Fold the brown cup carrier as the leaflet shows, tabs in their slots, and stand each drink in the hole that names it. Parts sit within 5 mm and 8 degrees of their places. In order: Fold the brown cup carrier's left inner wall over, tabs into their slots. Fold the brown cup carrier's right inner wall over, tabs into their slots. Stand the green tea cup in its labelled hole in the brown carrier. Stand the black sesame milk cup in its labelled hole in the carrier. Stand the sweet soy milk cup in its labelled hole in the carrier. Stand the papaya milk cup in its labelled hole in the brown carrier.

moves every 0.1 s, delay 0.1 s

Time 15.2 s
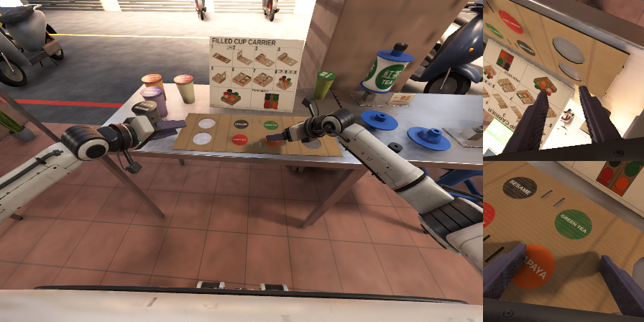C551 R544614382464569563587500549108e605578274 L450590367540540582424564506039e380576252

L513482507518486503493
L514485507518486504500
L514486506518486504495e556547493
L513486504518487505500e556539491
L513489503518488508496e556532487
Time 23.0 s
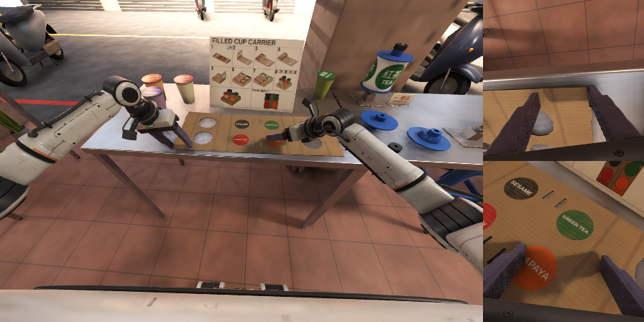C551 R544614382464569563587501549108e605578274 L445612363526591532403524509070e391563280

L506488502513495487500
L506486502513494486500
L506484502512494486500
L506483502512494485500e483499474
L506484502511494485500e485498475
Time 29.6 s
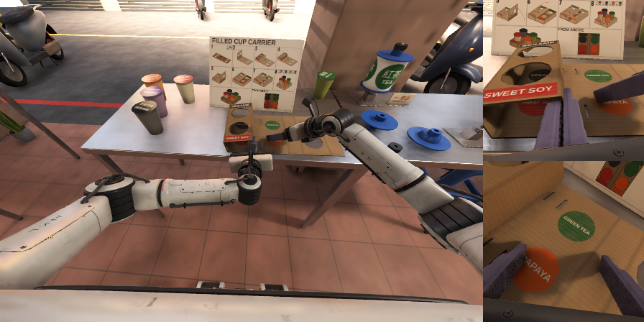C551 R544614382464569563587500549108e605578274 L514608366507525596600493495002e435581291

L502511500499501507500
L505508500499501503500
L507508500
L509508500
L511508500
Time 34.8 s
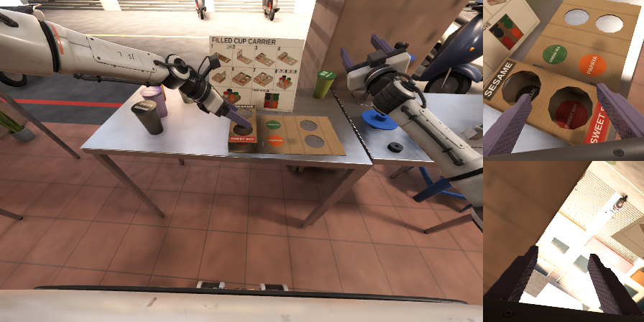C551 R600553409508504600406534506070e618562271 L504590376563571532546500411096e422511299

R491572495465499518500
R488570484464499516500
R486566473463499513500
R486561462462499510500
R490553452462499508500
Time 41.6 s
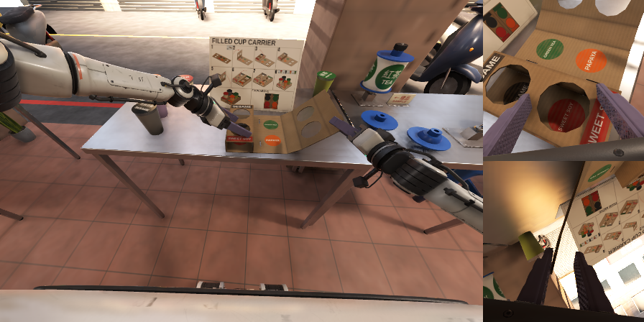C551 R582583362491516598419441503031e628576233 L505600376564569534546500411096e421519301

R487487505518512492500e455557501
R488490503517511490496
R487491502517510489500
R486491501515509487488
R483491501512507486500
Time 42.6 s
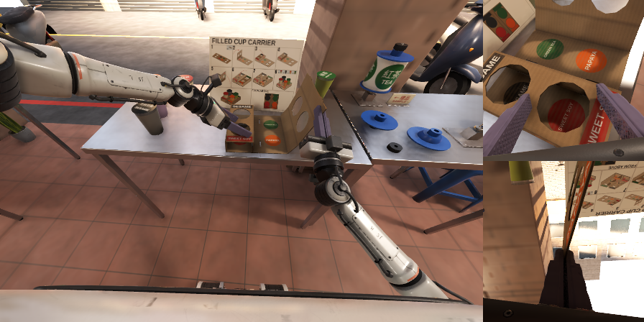C551 R562571363509475597401485505002e598604238 L505600376564569534546500411096e421519301

R489499501501499493500
R497501501
R499501501
hold
R493501501500500496500
R478499502500500485500
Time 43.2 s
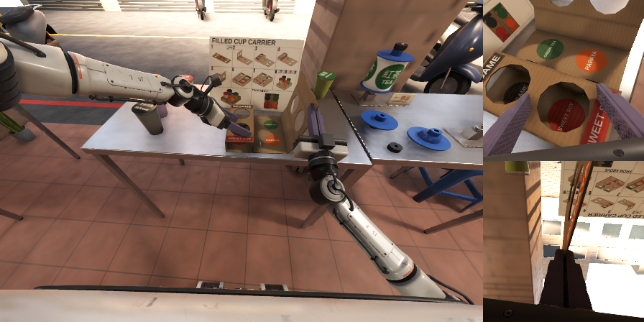C551 R558570363507474596400494505002e597604239 L505600376564569534546500411096e421519301

R465499502499500476500
R462502502499500473500
R466505502499499473500e503493516
R474508502499499472500e509490514
R480509502499499472500e512490512
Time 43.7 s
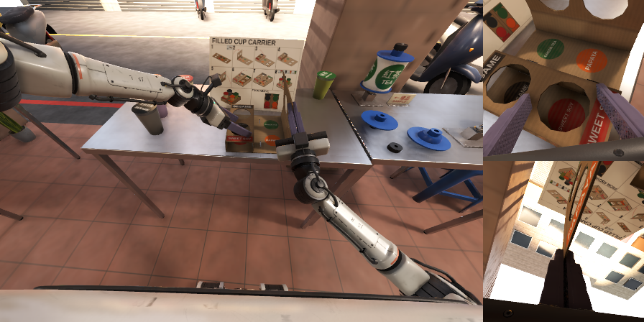C551 R540570364495476597409541505002e597602248 L505600376564569534546500411096e421519301

R483511502499499472500e512490511
R485513501499499472500e512489511
R486514501499499471500e512488511
R486516501498499471500e511488511
R487517501498499472500e510487511
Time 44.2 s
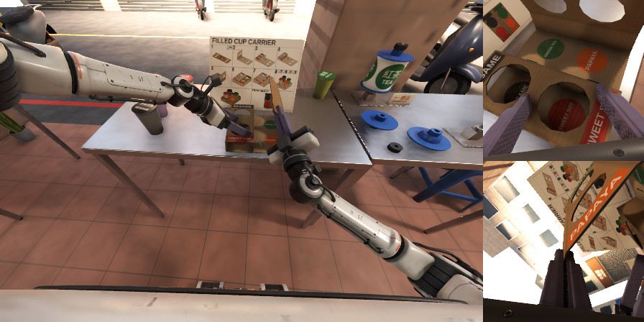C551 R531574365485484598440580504002e601596255 L505600376564569534546500411096e421519301

R488519501498499472500e509487512
R490520501498499471500
R492520501498499471500
R493520501498499471500
R494520501498499471500
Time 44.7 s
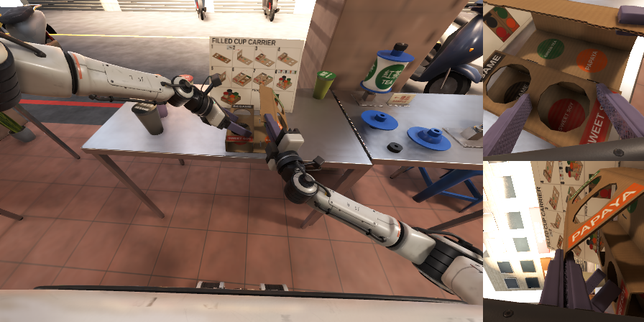C551 R523583365480498598493600501002e603591262 L505600376564569534546500411096e421519301

R496520501498499472500
R498519501498499472500
R499519501498499471500e504486513
R500519501498499471500e503486514
R502519501498499472500e501488512
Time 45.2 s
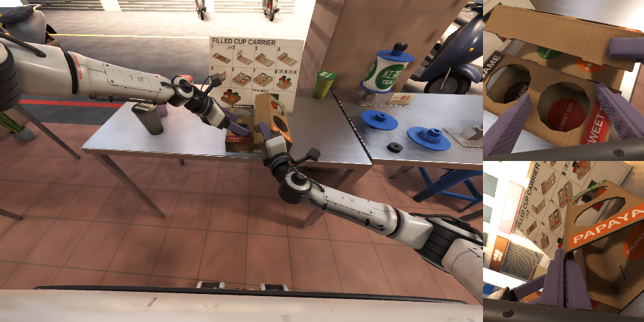C551 R521591365482509598538592498002e603585269 L505600376564569534546500411096e421519301

R503519500498499472500e500489511
R503518500498500471500e498489512
R504518500498500471500
R505517500498500472500
R506517500498500472500
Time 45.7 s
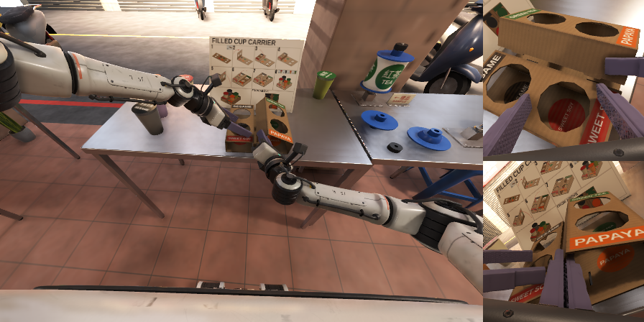C551 R522600365489520597579561496002e600581276 L505600376564569534546500411096e421519301

R507516500498500472500
R508515500498500473500
R508513500498500475500
R508511500498500477500
R507510500499500479500
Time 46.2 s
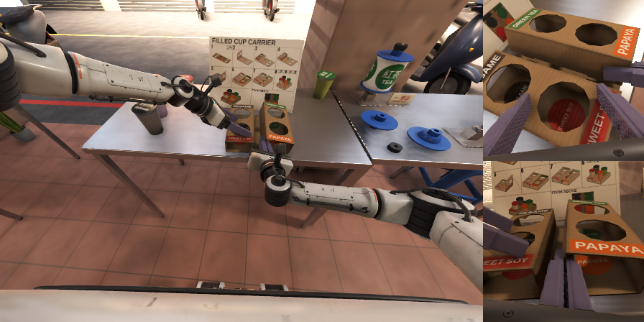C551 R525607365502525597599515495002e596578280 L505600376564569534546500411096e421519301

R505510500499500483500
R501510501499500489500
R498509501499500494500
R496507501
R494506501
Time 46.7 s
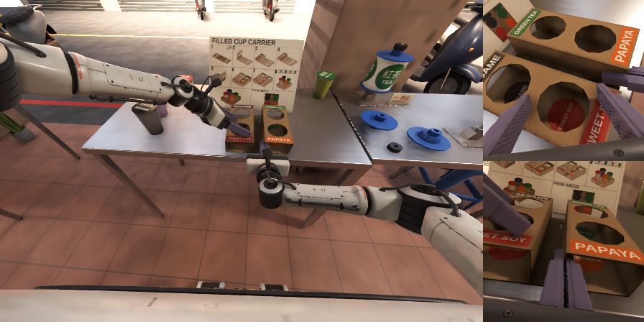C551 R525610365505526597600500494002e593578282 L505600376564569534546500411096e421519301

R492506501 L499512498
R491506501
R491506501
R490506501e492500504
R490503501
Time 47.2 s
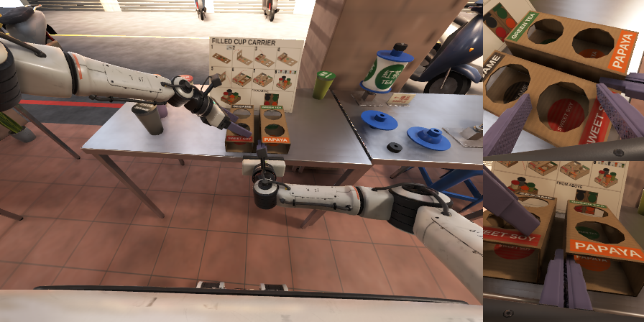C551 R522611365506525597600500493002e589579284 L505600376564569534546500411096e421519301

R492504501
R499505500
R503506500
hold
R503506500
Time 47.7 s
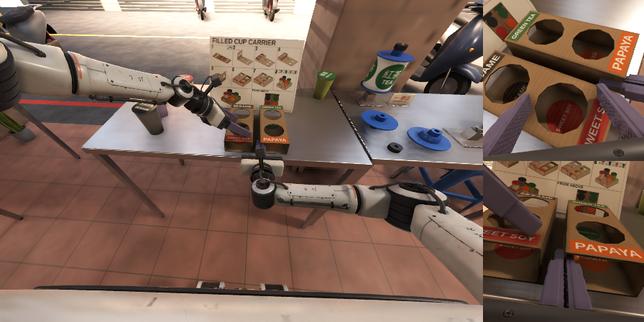C551 R522611365506525597600500493002e589579284 L505600376564569534547501412096e421519301

hold
hold
R502504500499499500512
R500503500
R500502500
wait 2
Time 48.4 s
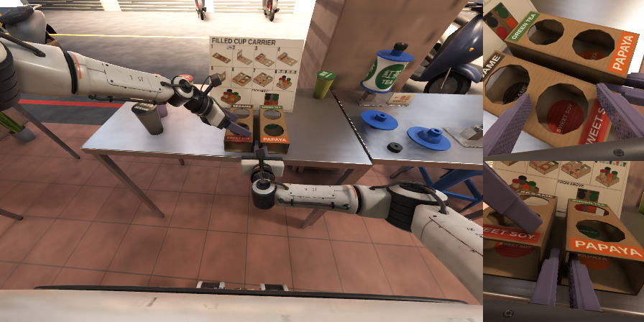C551 R522611365506526596600499494014e589578284 L505600376564569534547501412096e421519301

hold
hold
hold
R500502502
hold
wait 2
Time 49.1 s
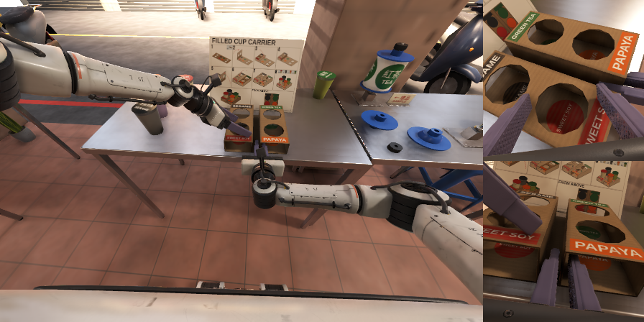C551 R522611365505526596600500494014e590578284 L505600376564569534547501412096e421519301

R499497485
R499492469500500500503
R499486465
R499481470500500500513
R502473481
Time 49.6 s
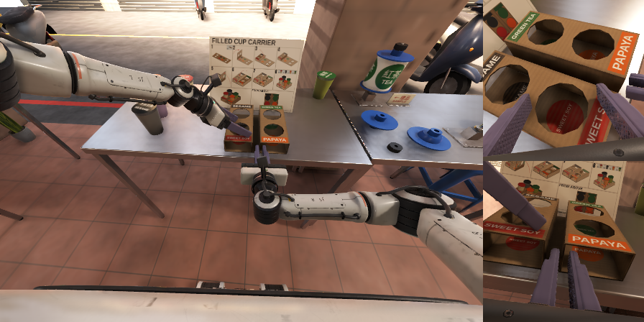C551 R521604350505526596600500495027e592579281 L505600376564569534547501412096e421519301

R507468494501499501516
R522470511503496505500
R538472523506493508511e555470482
R543467523508490509500
R540460517509488508510 L499509497
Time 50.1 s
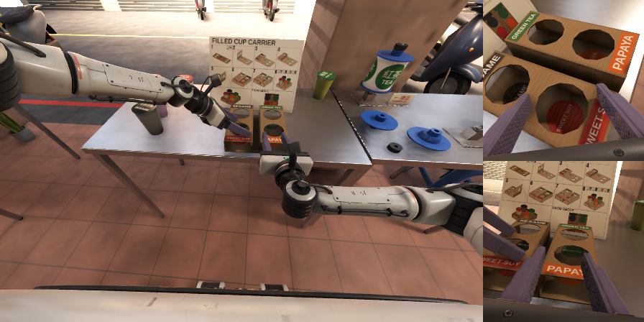C551 R535588356493518598599510506054e613567274 L505601376564569534547501412096e421519301

R535454509510486506500 L498496496
R530450502511485505510 L495481495498500501500
R523445492511482502500 L487468493497499495500
R517445482510478498513 L476468488495498489504
R511458476505476493500 L465475484493496484500
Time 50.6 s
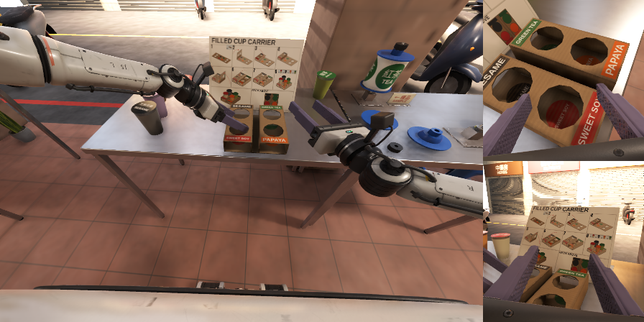C551 R550559354461498592591511539087e636548247 L499590372568566531548493412096e411514296

R507470472502475488513 L459478482493495480505
R506485479499482488500 L466484485495496484500
R507501492496492491500 L480491491497498491500
R506505499497496495500 L491495495499500496500
R506505501497498496500e500491499 L492497497499499497500e496502497
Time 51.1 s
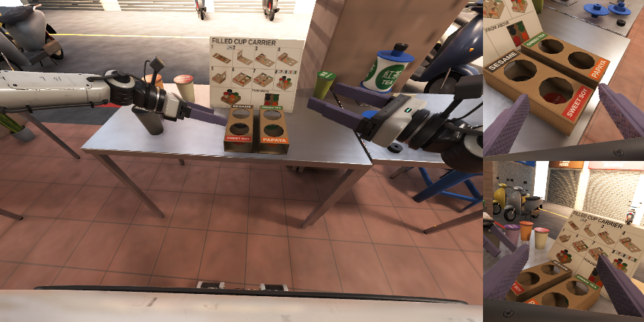C551 R555552346438509578578498563100e640538232 L484582365580552531549474417101e391522285

R506504500497499495500e500489499 L491496496499499497500e492503491
R508504500497499495500e500491498 L490496496500499497500e491505491
R510506500497498494500 L490496496500499497500e490505491
R509505501497498494500 L491495496500499497500
R507506500496499495500 L490496496499499497500
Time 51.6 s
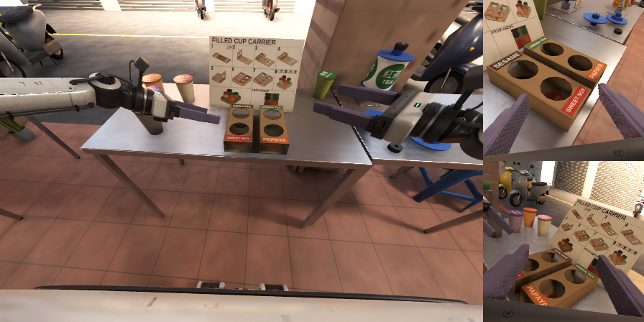C551 R559554346437519575576494565100e640535231 L478579363582547533549471418101e386524280

R507505501497499495500 L490496496499499497500
R508505501497498495506 L490495496500499496500
R520511509493502492500 L477490490500497494500
R539519523489508487500 L458484481500494492503
R550521533488513487500 L446482475500493493500
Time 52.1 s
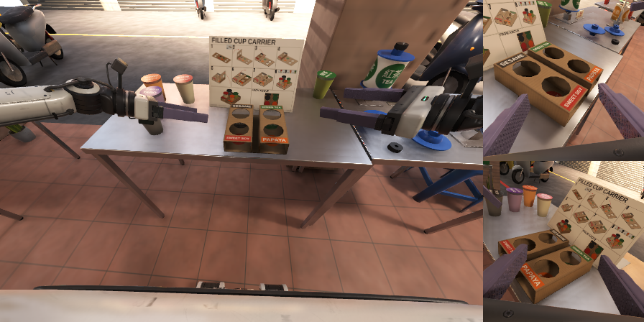C551 R572561352447540574578490562106e640533233 L463573357584538539552465422101e376528268

R551517538489517491500e495484522 L445484472500493495500
R550515542490520495500e493480526 L447489469500492499500
R549513544492523497500e491484530 L447493466499491504500
R546514545493525499500e488487534 L447497464497491509500
R542515547495527502500e484488539 L447502462495490513500
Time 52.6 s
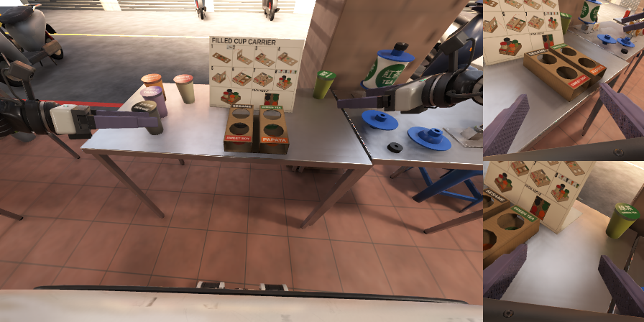C551 R597569373478555580595493531106e635524248 L436568340576541551564466431104e365537234

R535517545496527504500 L445507463493487519500e502525448
R526518539497526505500 L443510465491484525500e505515459
R515513525499518503500 L444508471491482527500e505508472
R504506510500507501500 L447503479493481527500e503503485
L464500487496486519500
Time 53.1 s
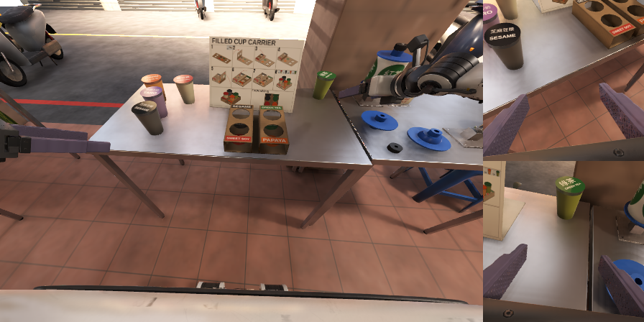C551 R609576390504559581600500496106e627521264 L404571323529574561592497461104e367546213

L485499495498494509500
hold
R499501500
hold
hold
hold
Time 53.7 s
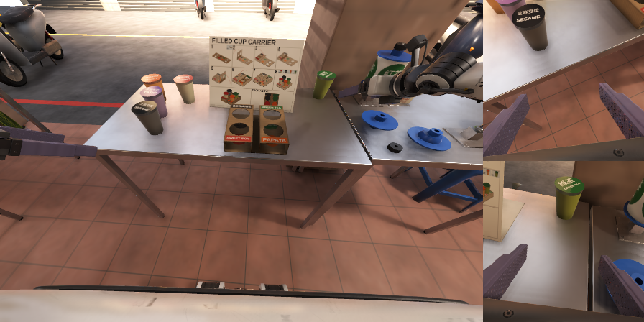C551 R609576390504559581600500496106e627522264 L402571322524576561593500463104e367546213

R500500499
hold
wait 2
B505500500
B516500500
B530500500
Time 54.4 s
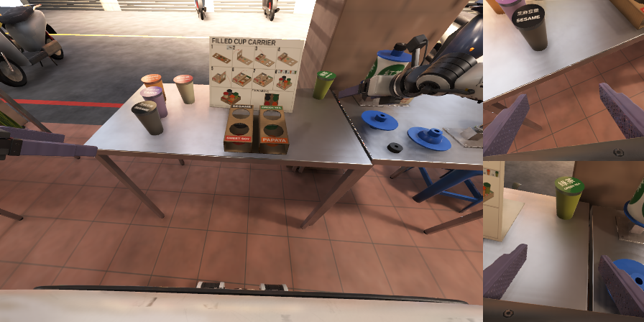C551 R609575390504558581600500496106e628522265 L402571322524576561593500463104e367546214

B542500500
B551500500
B558500499
B560500499
B558500500
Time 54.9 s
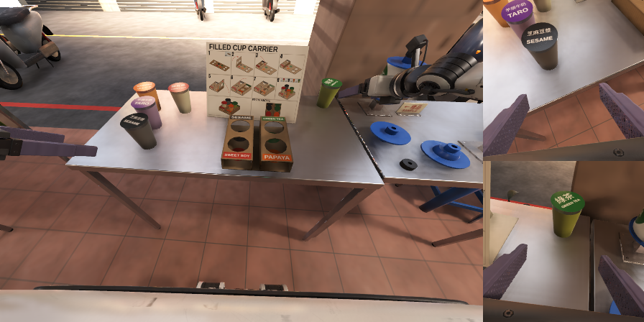C551 R609576389504559581600500496106e628522268 L402571322524576561593500463104e367546216

B553500500
B545500500
B534500500
B520500500
R500498498500500500500 B507500500
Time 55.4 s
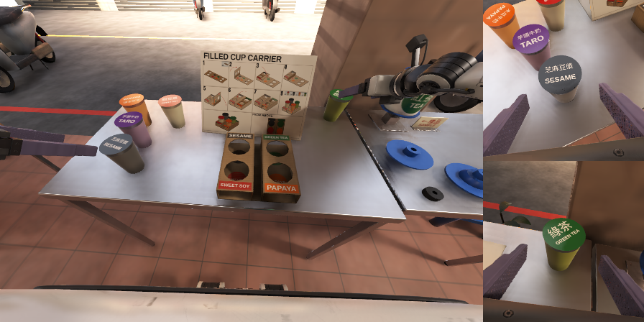C551 R609576389504559581600500496106e627522264 L402572322524576561593500463104e367546213

hold
hold
hold
hold
hold
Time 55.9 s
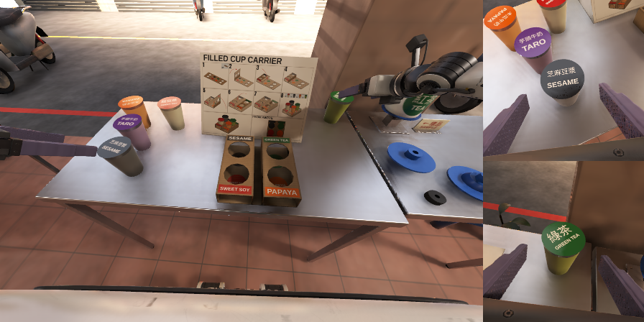C551 R609576389504559581600500496106e627522264 L402571322524576561593500463104e367546213

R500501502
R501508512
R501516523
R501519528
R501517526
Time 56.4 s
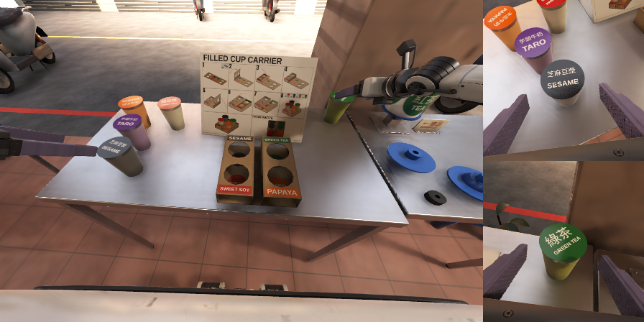C551 R609582399503559580600500496106e622524272 L402571322524576561593500463104e367546213

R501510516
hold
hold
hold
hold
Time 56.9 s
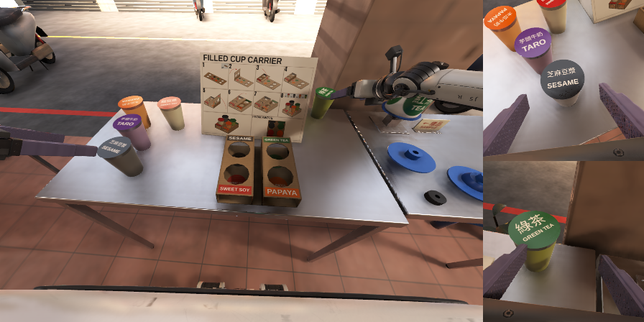C551 R609584402504559581600500496106e620526276 L402571322524576561593500463104e367546213

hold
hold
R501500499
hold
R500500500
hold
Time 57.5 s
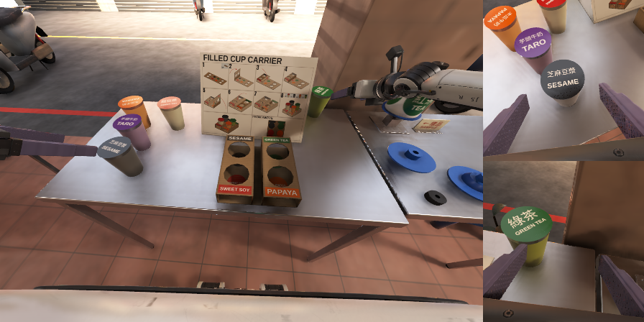C551 R609584402504559581600500496106e620526275 L402571322524576561593500463104e367546213

hold
R489500507
R478500515
R473500518
R474500517e478497519
R475500517e477499519
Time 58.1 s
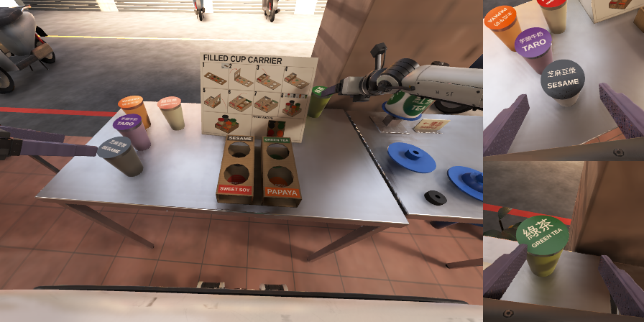C551 R599584409503559580600500496106e612526283 L402571322524576561593500463104e367546213

R476499517
R485501510
hold
hold
hold
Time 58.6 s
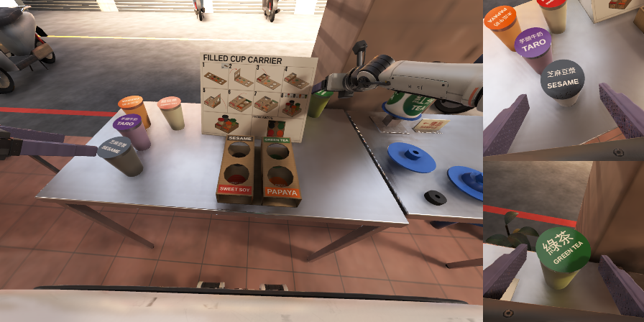C551 R592584413504559581600500496106e606526288 L402571322524576561593500463104e367546213

hold
R501510515500500500496
R502519528
R501520525
R501512516501500500496
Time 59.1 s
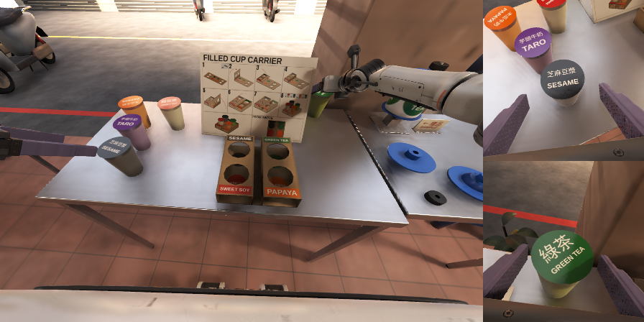C551 R593591422503559580600500496099e596535294 L402571322524576561593500463104e367546213

R501505508
R500502503500500500496
hold
R500500500500500500496
hold
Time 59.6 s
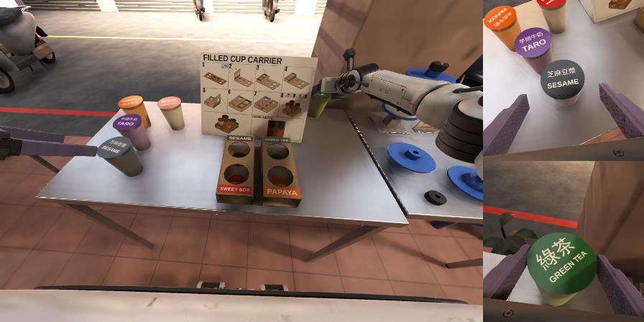C551 R593592424503559581600500496091e593538295 L402571322524576561593500463104e367546213

R501500500500500500496
hold
R501500500500500499496
hold
hold
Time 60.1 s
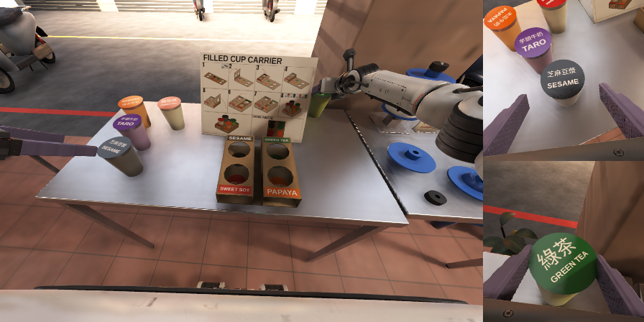C551 R593592424503559581600499496087e593538295 L402571322524576561593500463104e367546213

hold
R500482494500499500500
R499464486500498500500
R496454474501495501500
R492458463501492501500
R490466457500491500500
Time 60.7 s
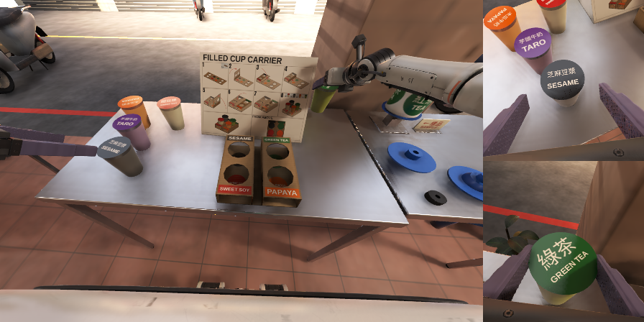C551 R592578415499559581600499502087e608525286 L402571322524576561593500463104e367546213

R485472454500490500500
R480477453500488501500e532486464
R477480453500488501500e527490466
R473483453500488500500e523494468
R470486453500487500500
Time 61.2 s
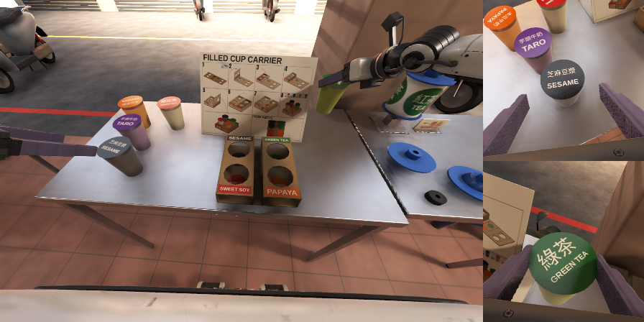C551 R581565387481559578597499523087e625517266 L402571322524576561593500463104e366546213

R466490454500487501500
R463492456501487501500
R460495459501487500500
R458497461500487500500e505499490
R455500464500487500500e502498495
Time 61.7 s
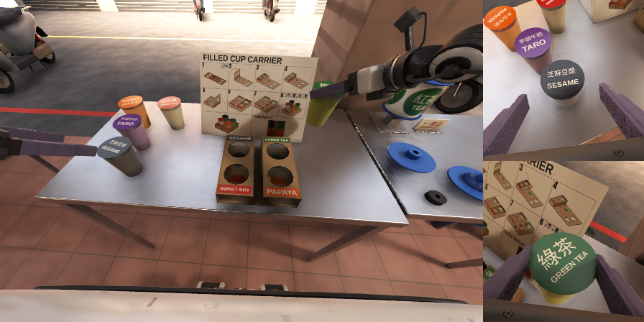C551 R563563366465559573590500543087e631519256 L402571322524576561593500463104e366546213

R454503467501487500500e499499501
R454507471501488501500e497498505
R456511476500489501500
R463517482500492500500
R473519487500494500500
